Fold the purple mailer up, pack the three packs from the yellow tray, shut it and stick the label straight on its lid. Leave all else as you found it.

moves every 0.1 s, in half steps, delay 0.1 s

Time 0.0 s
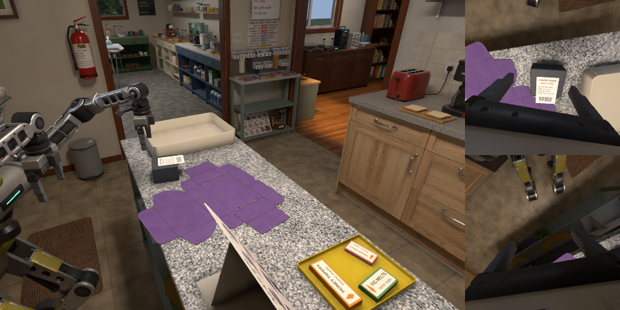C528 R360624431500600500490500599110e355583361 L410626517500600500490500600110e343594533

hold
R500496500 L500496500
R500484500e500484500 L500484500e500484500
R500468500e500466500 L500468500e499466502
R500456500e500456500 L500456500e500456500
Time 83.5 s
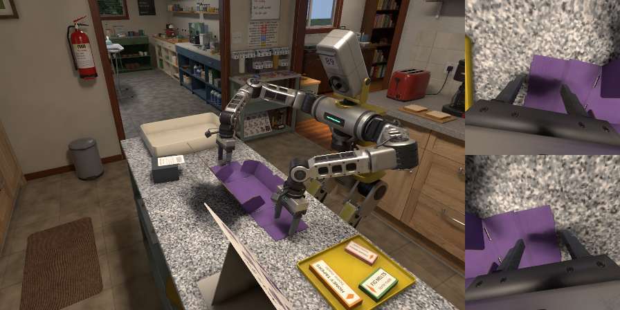C528 R488667542490599489455505589075e526595610 L543667435485599498455495589076e621596431

R496522495500498500500 L499520502500498500500
R499512493 L498512508
R504504488 L495506513
R507504481 L493506519
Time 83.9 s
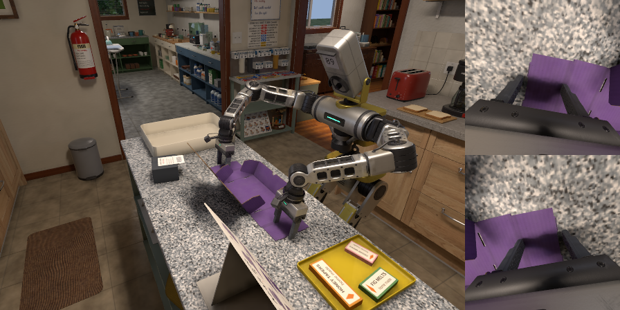C528 R487670541490599490454505589076e525596608 L542670435485599497454495588076e620597431

R510504480 L490506520
hold
R504502493 L495504509
R504494493 L494494511
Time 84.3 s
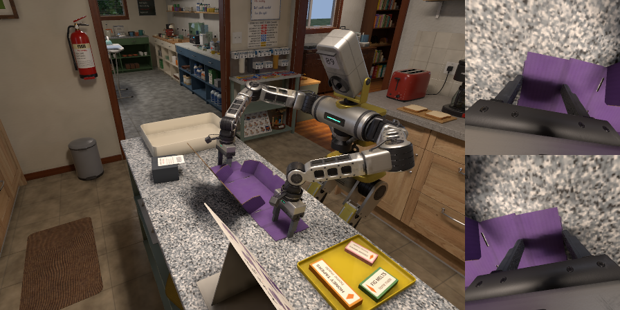C528 R488670539489599490454504589076e525596606 L542670437486599497453496588077e618597431

R505482491 L494482511
R508468489 L493468514
R511460483 L493462519
R512462477 L487462525
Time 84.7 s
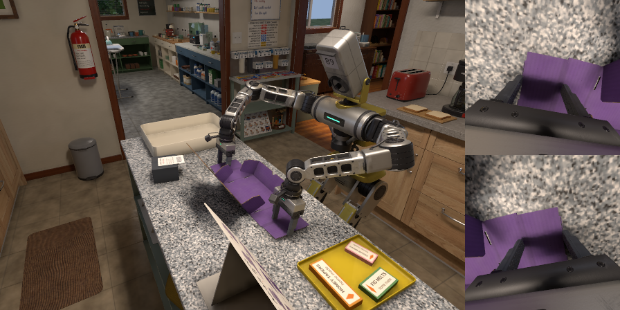C528 R488666539489599491454504589077e525594607 L541666437486599497453496588077e619595432

R515464472 L484464530
R518468466 L482468534e487480511
R513474475 L486474527
R499478502 L501478498
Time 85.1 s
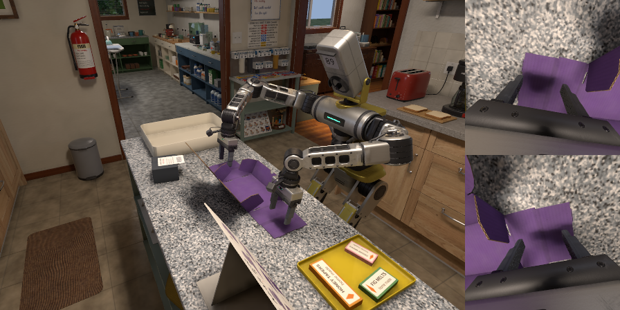C528 R491659533490599490454505588075e526591604 L539659443486599498454495589076e617591434

R490488524498500499500 L514486478
R492506532491500495500e505504539 L522506475509500505500
R500520530484500492500 L522522484516500508500
R503528524482500491500 L521530491518500509500
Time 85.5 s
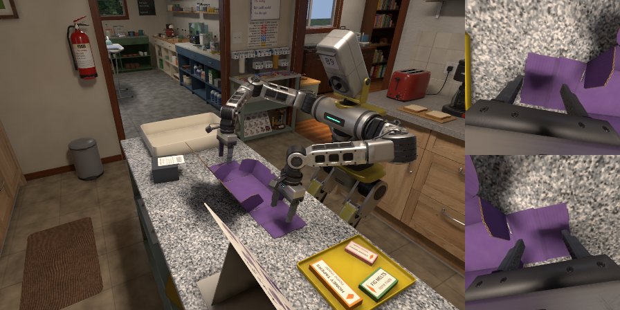C528 R490657537491599486454508588075e526591608 L541657440484599501454492588076e621592432

R506532519484500492500 L520532492516500508500
R502536513491500495500 L513536496511500506500
R502536505496500498500 L505536498
R499524502 L501524498
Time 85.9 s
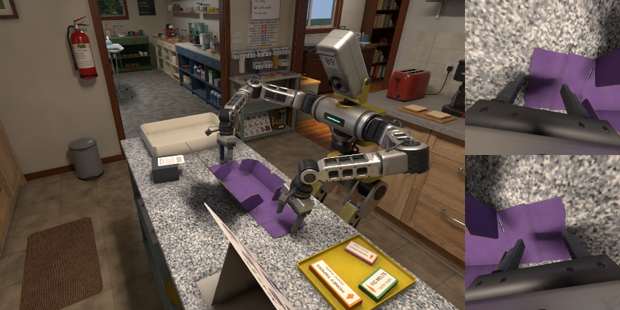C528 R491665541497597476454520587075e527597617 L545665438478597512455479587076e628598428

hold
hold
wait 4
L502498501
hold
